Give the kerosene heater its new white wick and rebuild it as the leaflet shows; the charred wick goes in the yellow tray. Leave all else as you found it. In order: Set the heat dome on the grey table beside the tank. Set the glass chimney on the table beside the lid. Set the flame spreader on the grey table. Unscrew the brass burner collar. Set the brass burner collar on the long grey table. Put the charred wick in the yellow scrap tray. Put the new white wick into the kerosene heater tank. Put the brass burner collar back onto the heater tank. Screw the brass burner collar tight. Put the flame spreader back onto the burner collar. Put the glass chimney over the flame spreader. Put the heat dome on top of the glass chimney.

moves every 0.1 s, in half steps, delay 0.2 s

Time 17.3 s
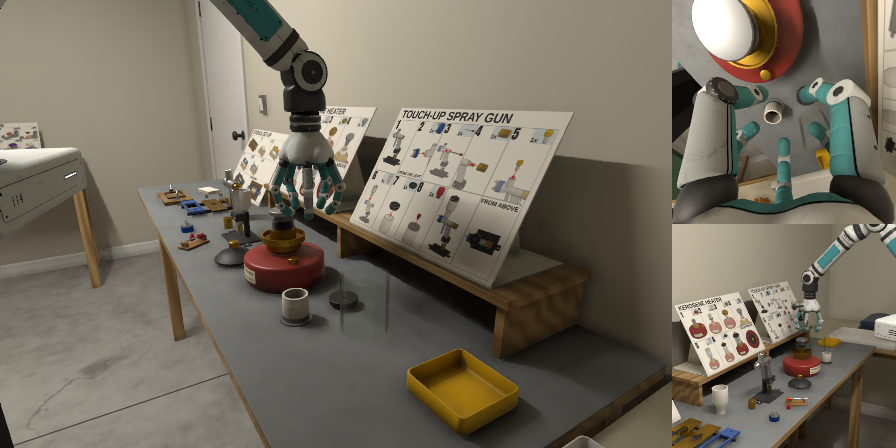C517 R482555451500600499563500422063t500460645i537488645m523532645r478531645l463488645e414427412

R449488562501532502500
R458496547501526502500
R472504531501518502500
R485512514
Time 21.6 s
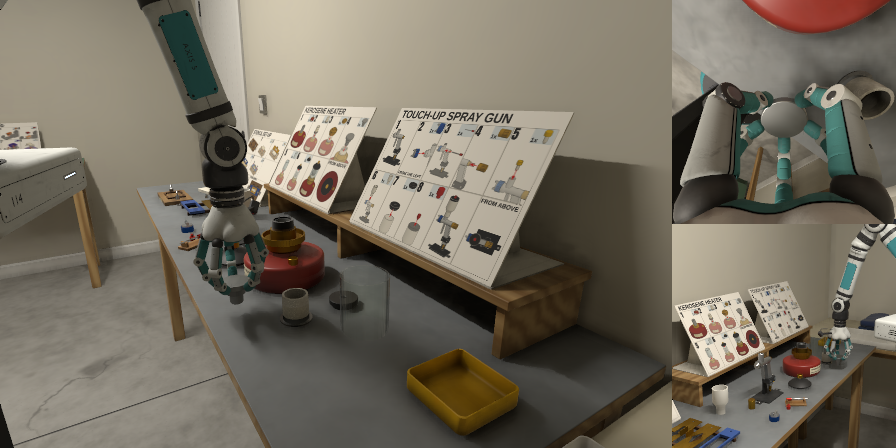C517 R449587428500600500536500407052t500466646i533490646m520528646r480528645l468490646e416429411

R499508498
hold
hold
Rt500509497i488504496m492490496r508490496l512503496
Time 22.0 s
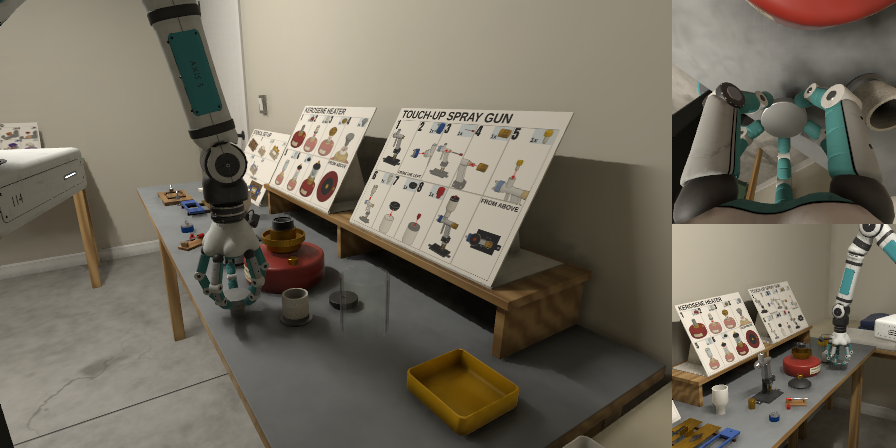C517 R449592427500600500536500407052t500466646i532490645m520528646r480528645l468490646e420432413

R498498497t500503499i496501499m497496499r503497499l504501499
Rt500499500i501500500m501500500r499500500l499500500
hold
Rt500499500m500501500r499500500
R499498498i501500500m500501500r500501500l499500500
Rt500497500i502499500m501502500r499503500l497499500
Rt500494500i505498500m503505500r497505500l494498500
Rm503504500
hold
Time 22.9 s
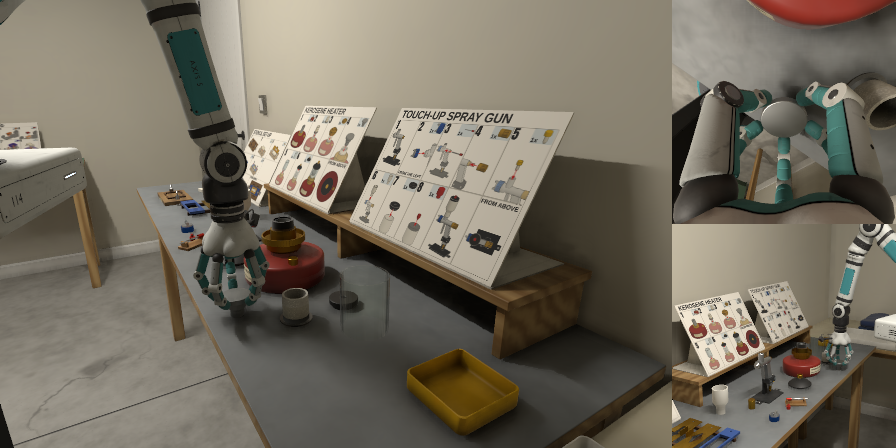C517 R449592427500600500536500407059t500462646i536489646m522530646r478531646l464489646e420432413

R499496498t500498501i503499501m502502501r498502501l498499501
R499486498t500495501i505498501m503504501r497504501l495498501
R497472499t500492500i508497500m505507500r495506500l492497500
R497454499500508500500t500490500i510497500m506508500r494508500l490497500
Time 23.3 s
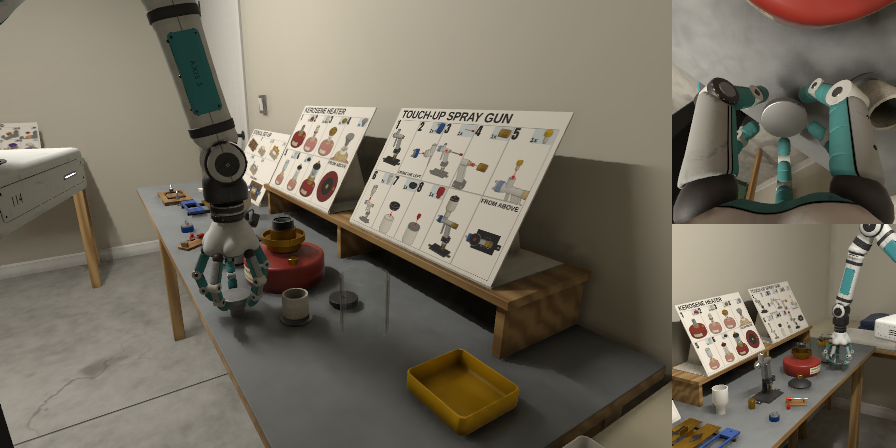C517 R449591427500600500536500407068t500458646i540487646m524534646r476534646l460487646e420432413

R501438502500518500500t500489500i511497500m507509500r493509500l489497500
R505432511500528500500t500489500i511497500m507510500r493510500l489497500
R508432521500534500500t500490500i510497500m507509500r493509500l490497500
R513434529500536500500
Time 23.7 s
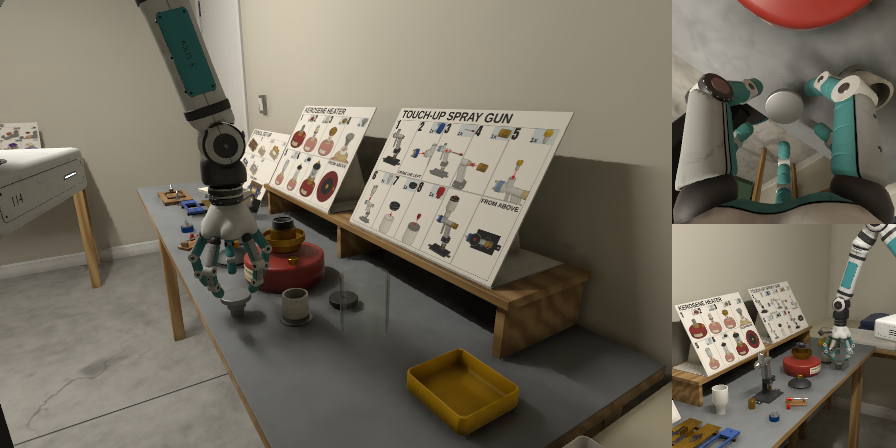C517 R449582428500600500529500404088t500447647i550484647m530542647r470542647l450484647e413426409

R517440539500536500500
R522446552500536500500i502499500m501501500
R527452563501536502500
R529458571501536502500
